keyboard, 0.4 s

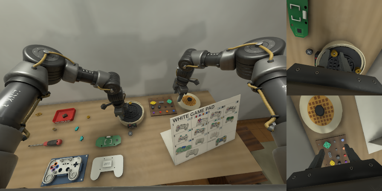R 224 568 484, 0 100 0, 12 0 -99, 64. L -150 625 372, 0 100 0, -7 0 100, 30. Base. Camera 703, -1 76 65, 100 2 0

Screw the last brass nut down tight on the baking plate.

L> a8 r16 w1 q5
